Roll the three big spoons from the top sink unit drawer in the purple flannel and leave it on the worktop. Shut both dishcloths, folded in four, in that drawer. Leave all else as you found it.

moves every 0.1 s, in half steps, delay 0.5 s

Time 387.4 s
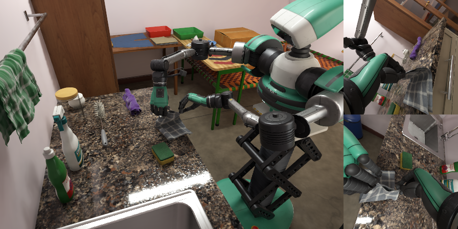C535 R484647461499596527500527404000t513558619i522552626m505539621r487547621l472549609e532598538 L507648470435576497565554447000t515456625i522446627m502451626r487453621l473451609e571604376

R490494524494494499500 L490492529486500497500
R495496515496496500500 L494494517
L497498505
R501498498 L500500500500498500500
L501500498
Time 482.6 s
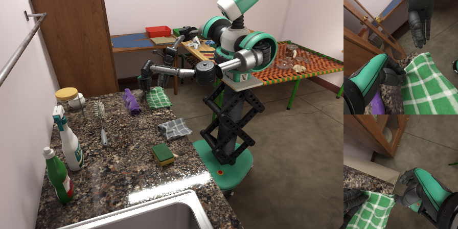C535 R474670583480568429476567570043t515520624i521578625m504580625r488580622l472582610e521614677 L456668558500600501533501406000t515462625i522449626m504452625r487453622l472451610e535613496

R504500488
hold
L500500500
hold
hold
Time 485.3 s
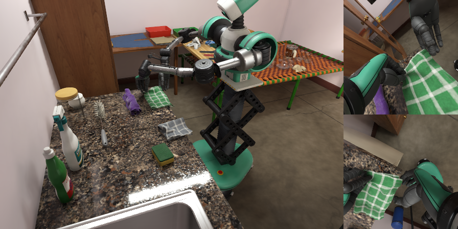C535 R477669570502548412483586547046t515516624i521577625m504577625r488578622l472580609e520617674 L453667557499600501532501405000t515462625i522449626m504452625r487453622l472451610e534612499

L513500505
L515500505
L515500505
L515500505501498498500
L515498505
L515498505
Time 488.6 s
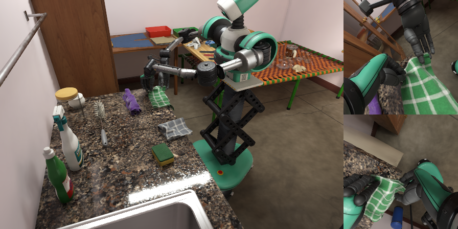C535 R477671571503548412483587547021t515527624i521563626m504563626r488564622l473567610e520617674 L460667560500600501533501406000t515462625i522449626m504452625r487453622l472451610e536612492

R501504503t500505500i500494499m500494499r500495500l500494500
Rt500505500i500493498m500494499r500494500l500494500
R500500500t500505500m500495500r500494500l500494500
Rt500506500r500494500l500495500
Rt500507499m500498500
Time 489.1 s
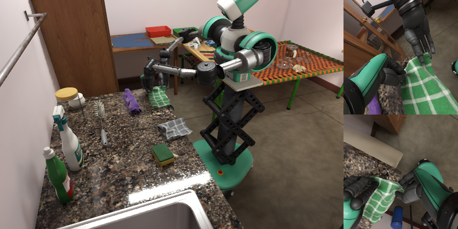C535 R477672571503548412483587547006t515533624i521554626m504554626r488556622l472559610e520617675 L460667560500600501533501406000t515462625i522449626m504452625r487453622l472451610e536612492

Rt501510497m500497498
Rt503525490i498488495m501493496
Rt505537481i498481491m501489494
Rt506541477i498478489m501488493
hold
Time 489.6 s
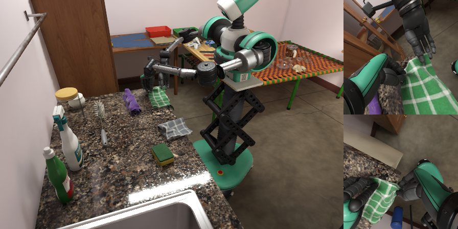C535 R477672571503548412483587547000t514536626i521550625m504548626r488548622l472550610e521617675 L460667560500600501533501406000t515462625i522449626m504452625r487453622l472451610e536612492

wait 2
R502494501504502502500i498477489 L500498500
R503486499507504504500 L497496501
R503478499512508508500 L496492500
R505474498515510510500 L493492501
R505476498513508509500 L493492501
R501482498510506507500 L496494500
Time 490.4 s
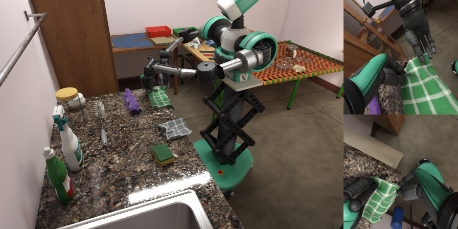C535 R477672571503548412483587547000t514540624i521551626m505548626r488546622l472549610e521617675 L460667560500600501533501406000t515462625i522449626m504452625r487453622l472451610e536612492

R495488497508504506500 L490496497
R490492493508504506500 L486498497499500502500
R484496492508504506500 L481498497
R482498491510504507500e481504479 L478498495
R482496491509504509500 L478498495
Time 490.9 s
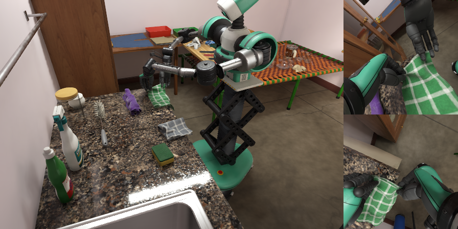C535 R477667572494556418481580556000t514540624i521550626m504548626r488546622l472549610e519617673 L459666560500600501533501406000t515462625i522449626m504452625r487453622l472451610e536611494

R482496491509504509500 L478496495
R487496491510504507500 L479496496
R487496491508504506500 L481498497
R487496494506502505500 L486500497
R493498496504502504500 L490500497
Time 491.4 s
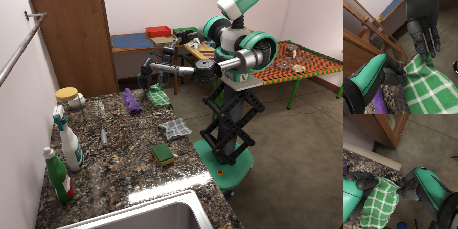C535 R474666570488562423479574563000t514540624i521550626m504548626r488546622l472549610e515618669 L455665559500600501533501406000t515462625i522449626m504452625r487453622l472451610e534611498

hold
R500498500
hold
hold
R500496500 L500496500
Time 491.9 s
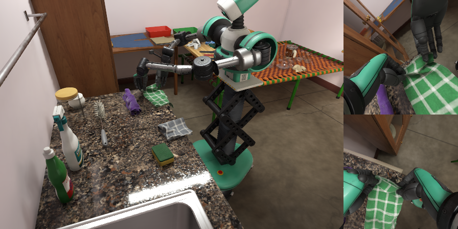C535 R469665568481567428476568569000t514540624i521550626m504548626r488546622l472549610e511620664 L450665558500600501533501406000t515462625i522449626m504452625r487453622l472451610e533610505

R501492498 L501490498
R503482499501498498500 L501482498
R503472499 L501476498
R501464498 L502468496
R502458496503498499500 L502462496
R503450495 L503456495
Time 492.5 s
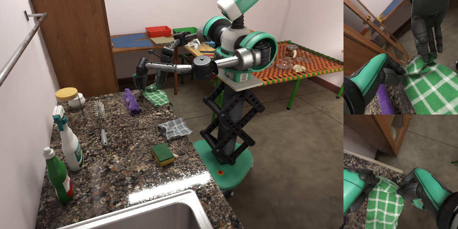C535 R469665568480567429476567570000t514540624i521550626m504548626r488546622l472549610e511620663 L449665558500600501533501406000t515462625i522449626m504452625r487453622l472451610e532610506

R503444495502498496500 L504450496
R503442495500496496500 L503446495
R502436496e487474491 L502442496
R502434496501496498500 L502440496e498464495
R502432496502496496500 L504438496
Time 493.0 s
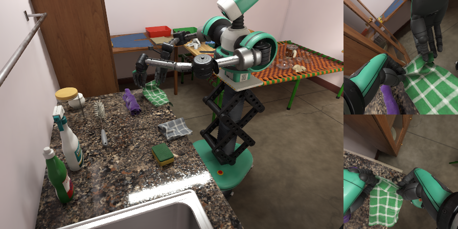C535 R469657568482568429476567570000t514540624i521550626m504548626r488546622l472549610e509618662 L449658558499600501533501406000t515462625i522449626m504452625r487453622l472451610e532607503

R503434495502496496500 L504440493
R503434495 L503442495
R503438495501498498500 L503446495
R503442495502496496500 L503448495
R502448496 L503452495
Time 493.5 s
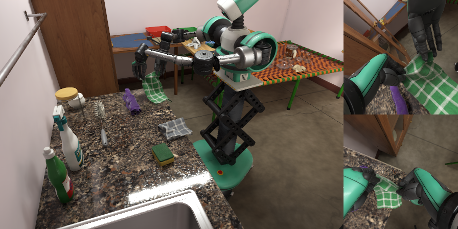C535 R470642566485569429476567570000t514540624i521550626m504548626r488546622l472549610e506613660 L450643557500600501533501406000t515462625i522449626m504452625r487453622l472451610e532600501

R504454497501498498500e490472488 L502458496
R503462499501498498500e494468495 L501466498
R503468499e496470496 L501474498
R501478498e497478496 L501482498
R501486498e499482502 L499490497
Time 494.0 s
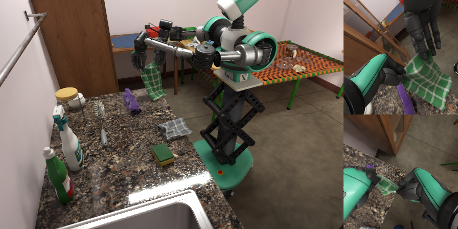C535 R470625565490570430476567570000t514540624i521550626m504548626r488546622l472549610e502608654 L451628555500600501533501406000t515462625i522449626m504452625r487453622l472451610e532593500

hold
hold
hold
hold
hold
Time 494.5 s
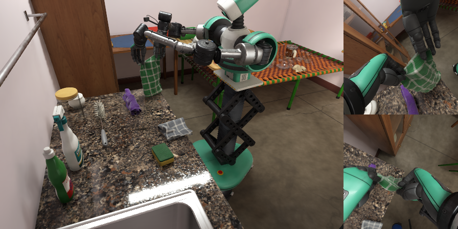C535 R471616564492571430476567571000t514540624i521550626m504548626r488546622l472549610e500601652 L452620555500600501533501406000t515462625i522449626m504452625r487453622l472451610e533589501

L500502500
hold
hold
hold
hold
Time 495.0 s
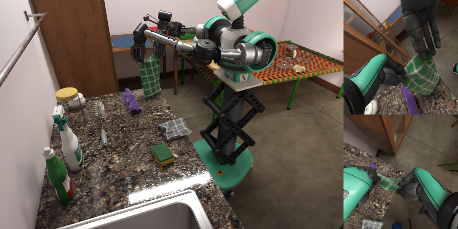C535 R471615564492571430476567570000t514540624i521550626m504548626r488546622l472549610e500600653 L451619555500600501533501406000t515462625i522449626m504452625r487453622l472451610e532589501

hold
hold
hold
hold
hold
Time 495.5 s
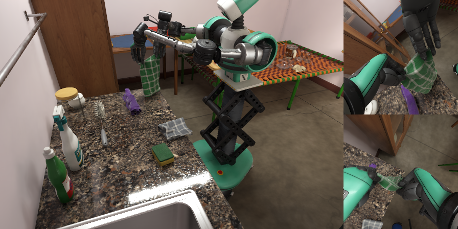C535 R471615564492571430476567570000t514540624i521550626m504548626r488546622l472549610e500600653 L451619555500600501533501406000t515462625i522449626m504452625r487453622l472451610e532589501

hold
hold
hold
hold
hold
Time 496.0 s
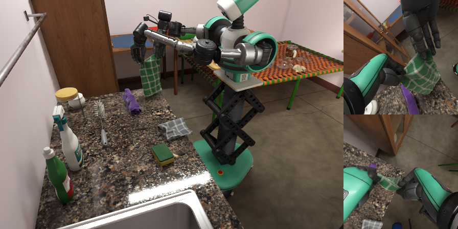C535 R471615564492571430476567570000t514540624i521550626m504548626r488546622l472549610e500600653 L451619555500600501533501406000t515462625i522449626m504452625r487453622l472451610e532589501

hold
hold
hold
R501498503 L500500500
R500496504501498498500 L501496503e498488504
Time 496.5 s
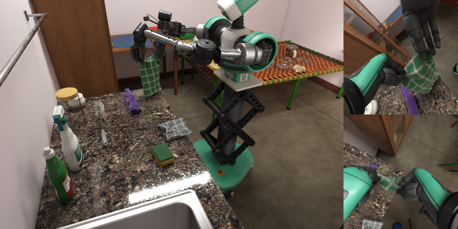C535 R471615564492571430476567570000t514540624i521550626m504548626r488546622l472549610e500600653 L451619555500600501533501406000t515462625i522449626m504452625r487453622l472451610e532589501

R499492506 L500490504e499482506
R499490506502496496500e501488503 L499486506e500482509
R499492506502496496500e502484505 L499486506e499486511
R497490505e504482506 L497484505e498484513
R497494505501498498500 L498488504e499484511
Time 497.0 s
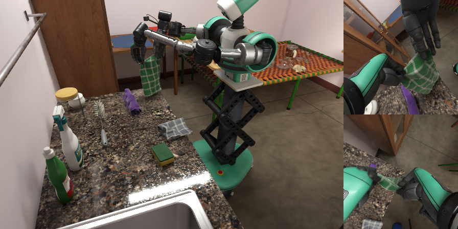C535 R471615564492571430475567570000t514540624i521550626m504548626r488546622l472549610e500600653 L451619555500600501533501406000t515462625i522449626m504452625r487453622l472451610e532589501

R498494504501498498500 L501492503
R499496502
hold
hold
hold
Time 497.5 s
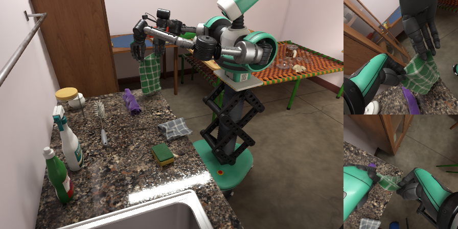C535 R471613566495572430475567570000t514540624i521550626m504548626r488546622l472549610e500597654 L451615556500600501533501406000t515462625i522449626m504452625r487453622l472451610e533584503

hold
hold
hold
hold
L500498500
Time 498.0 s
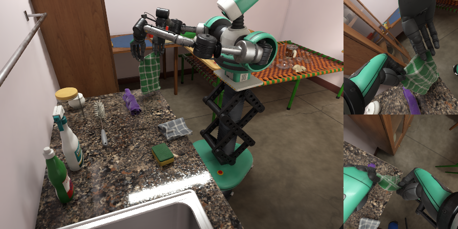C535 R470613566497572431475567570000t514540624i521550626m504548626r488546622l472549610e500597654 L451615556500600501533501406000t515462625i522449626m504452625r487453622l472451610e533583504

hold
hold
hold
hold
hold
hold
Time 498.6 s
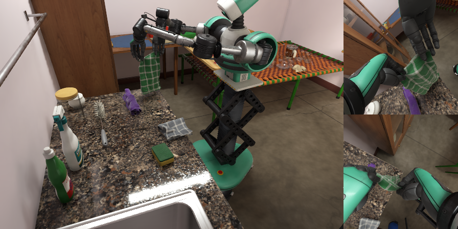C535 R470613566497572431475567570000t514540624i521550626m504548626r488546622l472549610e500597654 L451614556500600501533501406000t515462625i522449626m504452625r487453622l472451610e533583504

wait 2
R503500499 L501500498504500502500
L504502497508500502500
R504502496 L506502492515502505500
R505502494503500499500e500488500 L508504488522502509500
R508504493e500484500 L508506484530500511500
R508502493502500501500e500486500 L510506485535500511500
R508504493502500501500 L512506486537500512500
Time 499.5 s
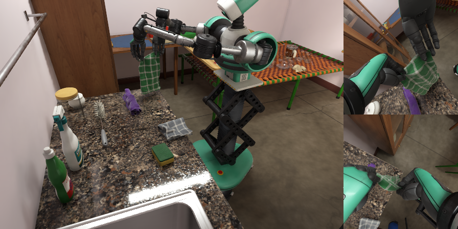C535 R470613566497572431475567570000t514540624i521550626m504548626r488546622l472549610e500597654 L451614556499600501533501406000t515462625i522449626m504452625r487453622l472451610e533583503

R505502494 L512506486535500511500
R507504495502500501500 L509506487532500512500
R507502495502500501500 L508506488527500509500
R504500496 L506504492520500505500e514528480
R504500497 L504502497513500505500
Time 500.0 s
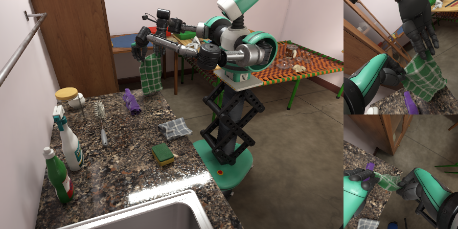C535 R472614565497573432475566571000t514540624i521550626m504548626r488546622l472549610e500594653 L453616554492597523532525408000t515462625i522449626m504452625r487453622l472451610e536592488

hold
hold
hold
hold
hold
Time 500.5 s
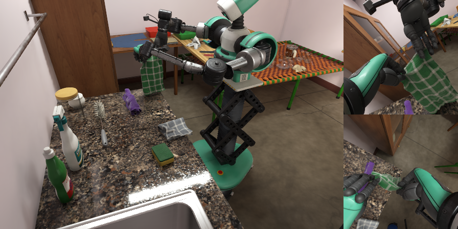C535 R473614563496574433475565572000t514540624i521550626m504548626r488546622l472549610e500594652 L455617552484587547528550418000t515461625i522449626m504452626r487453622l472451610e542604478

hold
hold
hold
hold
hold
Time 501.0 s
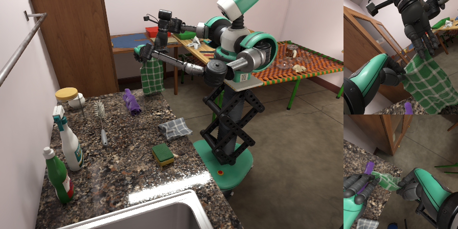C535 R473614563496574433475565572000t514540624i521550626m504548626r488546622l472549610e500594652 L455617552483585550528553420000t515461625i522449626m504452626r487453622l472451610e543605477

hold
hold
hold
hold
R505508487 L505508485
R509514473503498499500 L510516471
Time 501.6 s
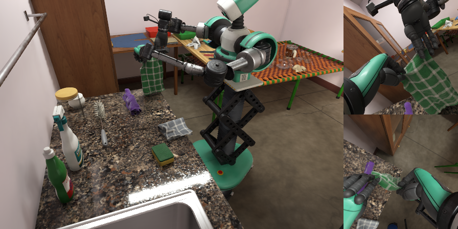C535 R473614563496574433475565572000t514540624i521550626m504548626r488546622l472549610e500594652 L455617552483585550528553420000t515461625i522449626m504452626r487453622l472451610e543605477

R511516465 L512518463502500501500
R512514463503498499500 L514516464
R511512465504498497500 L514512464
R513510466505498498500 L513512466
R513510466505498498500e491484469 L513512466
R511512465e494476472 L511514465
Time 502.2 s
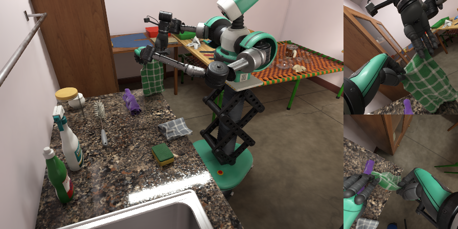C535 R474616560497574433475564572000t514540624i521550626m504548626r488546622l472549610e498595650 L456619549483585550528553420000t515461625i522449626m504452626r487453622l472451610e544606475

R510514467503498499500e495484475 L510516467498500499500
R511518470501496498500 L512520468496500498500
R511520470501496498500 L511520470496500498500
R510522471502498496500 L510522471496500498500e514498485
R509522473 L509524473495500497500e511496488
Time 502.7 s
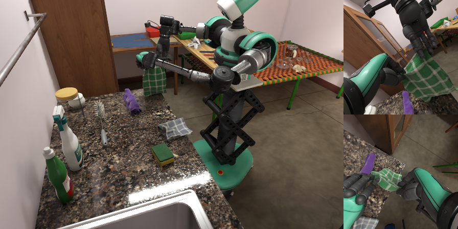C535 R477620550500577436475562574000t514540624i521550626m504548626r488546622l472549610e495594641 L459623539482585550528553420000t515461624i522449626m504452626r487453622l472451610e549610470

R508526475498500499500 L508526475491500496500
R507530477496498498500 L508530479488500496500
R506530479496498498500 L505530480488500496500
R507530481496500498500 L505532482488500496500
R506532483496500500500 L504534484487500495500
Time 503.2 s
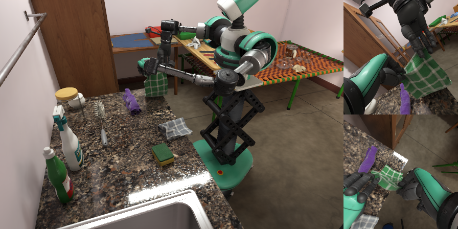C535 R480625542503578437474561575000t514540624i521550626m504548626r488546622l472549610e494593634 L462628531483586548528551419000t515461625i522449626m504452626r487453622l472451610e553611466

R505534487496500500500 L504534488485502495500
R503536490495500497500 L504534493483500494500
R504538493495500497500 L503536495483500494500
R503536495 L501534494483500494500
R502520496 L500522496488500496500
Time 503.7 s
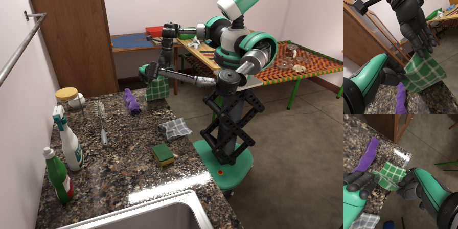C535 R482633536504576435475564573000t514540624i521550626m504548626r488546622l472549610e493597630 L463637525486591539530541414000t515461625i522449626m504452626r487453622l472451610e554611464

R501506498
hold
hold
hold
hold
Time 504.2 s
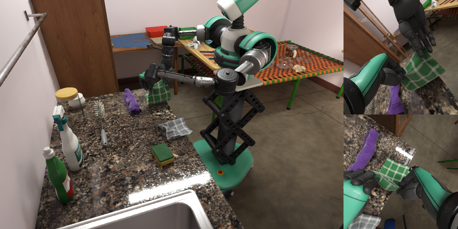C535 R482643533505574433476566571000t514540624i521550626m504548626r488546622l472549610e493602630 L464646522492596525532527409000t515461625i522449626m504452626r487453622l472451610e553610466

hold
L501500503
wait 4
R498508513498500499500 L497506510495500497500
R496514525495500497500 L495512520487500495500
R495518531 L493514528483500494500e477478520
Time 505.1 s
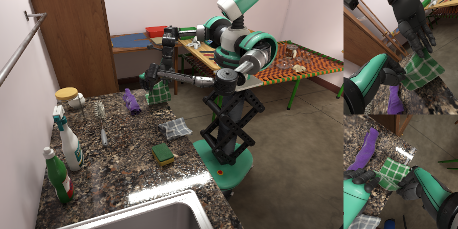C535 R482643533505574433476566571000t514540624i521550626m504548626r488546622l472549610e493602630 L464646523492597525532526409000t515461625i522449626m504452626r487453622l472451610e553610466

R493518532494500499500 L493512528483500494500
R495520529 L494516521484500496500
R496522525496500498500 L495518518486500497500
R498526521496500498500 L495520515488500496500
R495528522496500498500 L494520517490500497500
R498528521496500498500 L494524517492500498500
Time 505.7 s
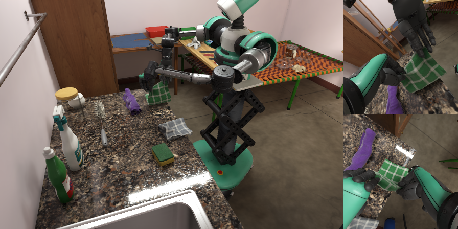C535 R482646538506572431476569569000t514540624i521550626m504548626r488546622l472549610e494604635 L463649527495599516532517407000t515461625i522449626m504452626r487453622l472451610e550608468

R499528520496500498500 L495524513492500498500
R501530516 L499524511
R500528513 L498522508496500500500
R500518509 L498516504
R502508505
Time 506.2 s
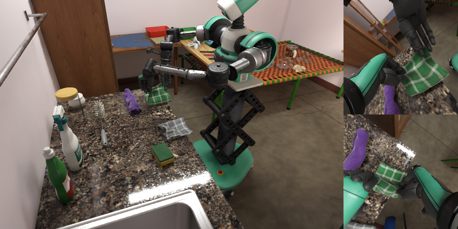C535 R480652544506569428477571566000t514540624i521551626m504548626r488546622l472549610e497608643 L462654531498600506533506406000t515461624i522449626m504452626r487453622l472451610e545606474

L498500499500500500500
hold
hold
hold
R502500501502500501500 L501504498
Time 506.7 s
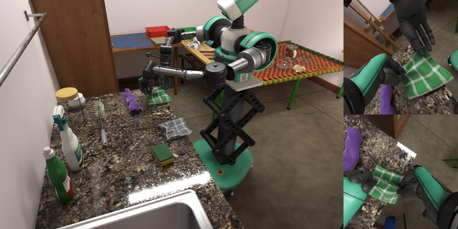C535 R480659547507568427478573565000t514540624i521551626m504548626r488546622l472549610e499610648 L461659534500600501533501405000t515461624i522449626m504452626r487453622l472451610e543607477

R502504501504500502500 L501508498
R502508501506498501500 L501514498
R500512500506498501500 L500520500
R499514502507500504500 L500524500
R499514502507500504500 L500522500
R502510501506500501500 L500518500
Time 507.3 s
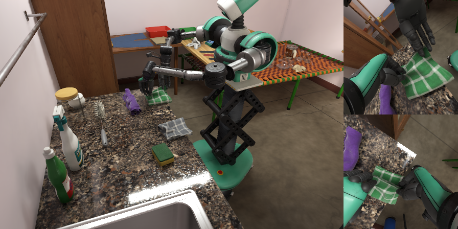C535 R480659548506568427477572566000t514540624i521551626m504548626r488546622l472549610e499611648 L461660534500600501532501405000t515461624i522449626m504452626r487453622l472451610e543607477

R502506501 L500512500
R502502501502500501500
L499502497
hold
hold
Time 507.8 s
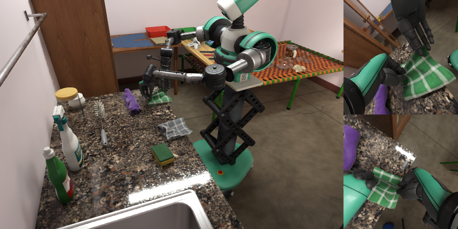C535 R479663548506572431476568569000t514540624i521551626m504548626r488546622l472549610e498611645 L461665534500600501533501405000t515461624i522449626m504452626r487453622l472451610e543610478

L497500501t505461479
L496500504t504472486i497515493m500504496r500495500l499495500
L495500506t501495497i499496500m500490499r500490500l499488501
L497500505t501512500i500486500m500484501r499481500l500482500
R502498501 L496500503499498502500t502517501i502485500m501487500r500486500
L497500505t501519501i501483499m501486500r501491499l501493499e496492503
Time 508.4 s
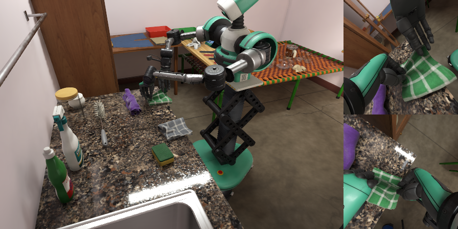C535 R479664548506573432476567570000t514540624i521551626m504547626r488546622l472549610e498611645 L461666534500600501533501405000t515461624i522449626m504452626r487453622l472451610e543611478

L499498506500500500500t500508500i500493499m500493499r501494500l501494499
L499498506i500499499m500496500
L498500508t499499500
L496500507
hold
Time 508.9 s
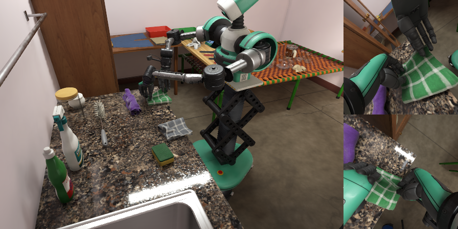C535 R479664548506573432476567570000t514540624i521550626m504547626r488546622l472549610e498611645 L461667536499600501533501406014t515467624i521438626m504438626r487437622l472435610e542611479

Lt500497500m500501500r500505500l500505500
Lt501492499i500503500m500502500
Lt501489498i500505499m500503499
Lt501492498r500503500l500503500
Lt499506501i500498500m500498500r500495500l500496500
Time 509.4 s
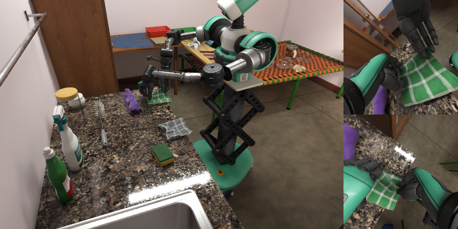C535 R479664548506573432476567570000t514540624i521550626m504547626r488546622l472549610e498611645 L460667537500600501533501406029t515475624i521431625m504432625r488431622l473429609e541610481

Lt499509502i500496501r500495500l500495500
Rt506538479r500501500
R501498498t505528487i498486494m500496496r499505500l499504500 L502502501
R501496498t502506497i499503499m499509499r500510500l499511500 L502506501
R501494498504500502500t501489500i500514500m500514500r499518500l500518500
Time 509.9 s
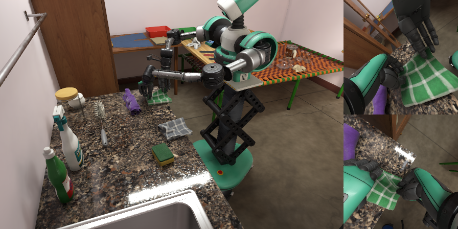C535 R479663548506573432476567570000t514540624i521550626m504547626r488546622l472549610e498611645 L460667537499600501533501406016t516466623i521436624m504434625r488436622l473434609e541610481

R501494498509500504500t502485501i502515500m500518501r500515500
R499496502513500506500t502482501i501514498m501515500r500511500l501508500
R499498506515500505500t500492501i501506500m500507500l501504499
R498500513520500505500t500498500i500501500m500501500
R497500519522500509500i500498500
